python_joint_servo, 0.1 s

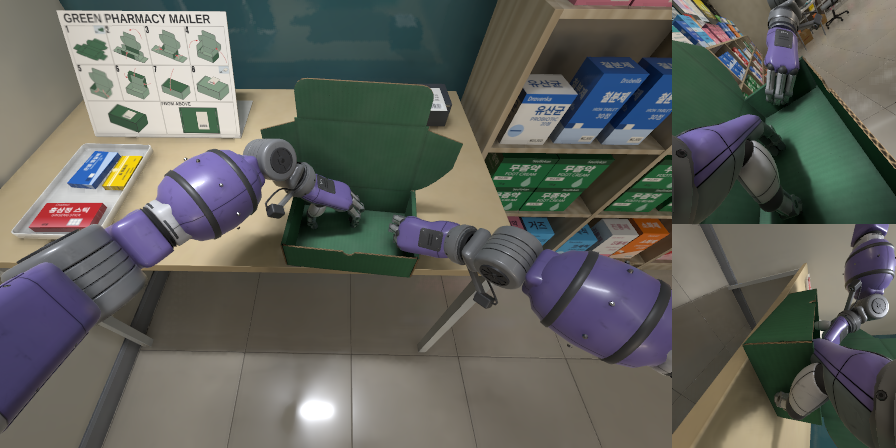R joints 40 53 -50 108 36 -24 -44, 490 -158 29, 70 -9 -71, 15 99 2, 4, tips 16 39 122, 21 57 124, 4 59 124, -12 60 121. L joints 70 21 -61 70 77 -58 -52, 526 3 16, 7 0 -100, -11 99 -1, 70, tips 13 -4 124, 20 -89 125, 4 -88 125, -13 -88 122. Torso joints 467. Base. Head 0 54. Camera 138 0 545, 59 0 -81, 0 -100 0
right.servo_j([0.706, 0.917, -0.877, 1.888, 0.627, -0.426, -0.766])
right.gripper.move(0.004)
right.move_thumb(0.016, 0.039, 0.122)
right.move_index(0.021, 0.057, 0.124)
right.move_middle(0.004, 0.059, 0.124)
right.move_ring(-0.012, 0.060, 0.121)
left.servo_j([1.224, 0.362, -1.067, 1.229, 1.336, -1.013, -0.913])
left.gripper.move(0.070)
left.move_thumb(0.013, -0.004, 0.124)
left.move_index(0.020, -0.089, 0.125)
left.move_middle(0.004, -0.088, 0.125)
left.move_ring(-0.013, -0.088, 0.122)
torso.move(0.467)
base.move(0.000, 0.000, 0.000)
head.move(-0.003, 0.943)

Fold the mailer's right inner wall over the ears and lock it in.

right.servo_j([0.712, 0.909, -0.864, 1.900, 0.611, -0.469, -0.754])
right.gripper.move(0.000)
right.move_thumb(0.018, 0.059, 0.113)
right.move_index(0.020, 0.046, 0.120)
right.move_middle(0.004, 0.054, 0.122)
right.move_ring(-0.012, 0.057, 0.119)
left.servo_j([1.212, 0.359, -1.068, 1.206, 1.346, -1.006, -0.944])
left.gripper.move(0.067)
left.move_thumb(0.015, -0.007, 0.124)
left.move_index(0.021, -0.087, 0.125)
left.move_ring(-0.013, -0.089, 0.122)
torso.move(0.465)
head.move(-0.001, 0.943)
